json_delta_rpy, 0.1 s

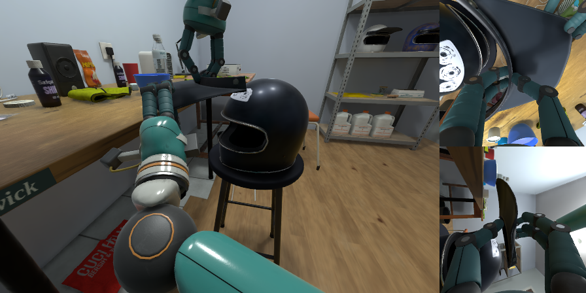R 501 39 41, 93 4 36, -36 17 92, 30, tips 0 -24 146, 12 23 147, -12 23 147. L 601 -22 79, -1 17 -99, -32 93 16, 0, tips 0 4 143, 12 -11 146, -12 -10 146. Camera 177 -12 107, 89 -12 -44, -13 -99 0

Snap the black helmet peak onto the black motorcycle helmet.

{"right": {"position": {"x": 8.4, "y": 0.7, "z": 4.0}, "grip": 0.17, "thumb": {"thumb_x": 0.0, "thumb_y": 2.5, "thumb_z": 0.0}, "index": {"index_x": 0.0, "index_y": -2.6, "index_z": 0.0}, "middle": {"middle_x": 0.0, "middle_y": -2.6, "middle_z": 0.0}}}
